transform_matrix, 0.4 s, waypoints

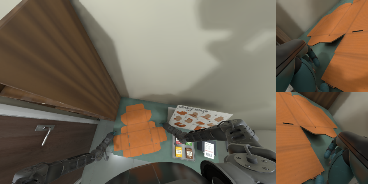R 170 -259 823, 15 11 -98, 79 58 19, 26, tips 15 18 108, 16 74 108, 6 43 74, -10 40 66. L 191 233 822, 15 -12 -98, -75 63 -19, 26, tips 16 -18 107, 16 -74 108, 6 -44 75, -10 -40 66. Base. Head -12 69. Camera 215 -12 1810, 35 -8 -93, -21 -98 0
right matrix: -0.591 0.793 0.152 0.170 0.807 0.580 0.110 -0.259 -0.001 0.188 -0.982 0.823; gripper: 0.026; thumb: 0.015 0.018 0.108; index: 0.016 0.074 0.108; middle: 0.006 0.043 0.074; ring: -0.010 0.040 0.066
left matrix: -0.643 -0.751 0.150 0.191 -0.766 0.631 -0.121 0.233 -0.004 -0.193 -0.981 0.822; gripper: 0.026; thumb: 0.016 -0.018 0.107; index: 0.016 -0.074 0.108; middle: 0.006 -0.044 0.075; ring: -0.010 -0.040 0.066
base: 0.000 0.000 0.000
head: -0.211 1.201

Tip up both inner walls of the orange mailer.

right matrix: -0.586 0.763 0.273 0.171 0.810 0.549 0.204 -0.252 0.006 0.340 -0.940 0.845; gripper: 0.024; thumb: 0.020 0.020 0.107; ring: -0.010 0.040 0.067
left matrix: -0.638 -0.723 0.264 0.189 -0.770 0.595 -0.231 0.226 0.010 -0.351 -0.936 0.845; gripper: 0.024; thumb: 0.020 -0.020 0.108; middle: 0.006 -0.043 0.074; ring: -0.010 -0.040 0.067
